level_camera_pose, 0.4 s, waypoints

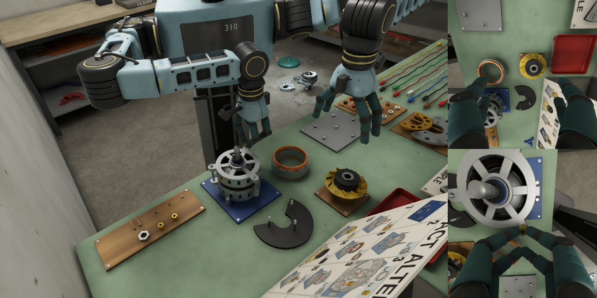R 35 489 605, 0 100 0, -54 0 84, 6, tips 18 -10 129, 19 12 130, -19 4 128, -19 -5 127. L 234 391 524, 0 100 0, 59 0 -81, 110, tips 19 63 131, 19 -63 131, -19 -63 131, -19 63 132. Base. Camera 611, -6 65 76, 100 9 0
R509622401500600500446500584006t500500500i500500500m500500500r500500500 L558598381500600500559500419110t500500500i500500500m500500500r500500500 B500500500

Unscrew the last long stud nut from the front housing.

R504622403500600501401500486000t500531477i500456461m500462463r500538464 L558598381500600500558500419111t500501500i500499500m500499500r500501500
